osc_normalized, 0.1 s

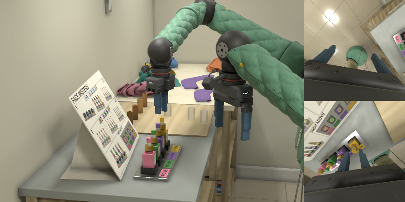R 650 76 153, 0 -1 -100, -45 -89 1, 28. L 395 518 236, 0 0 -100, 57 -82 0, 110. Camera 370 1767 642, 18 -95 -26, -98 -18 -1

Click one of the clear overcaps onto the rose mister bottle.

[0.081, -0.088, 0.014, 0.000, 0.000, 0.000, 0.10, -0.003, 0.001, 0.000, 0.000, 0.000, 0.000, -1.00]
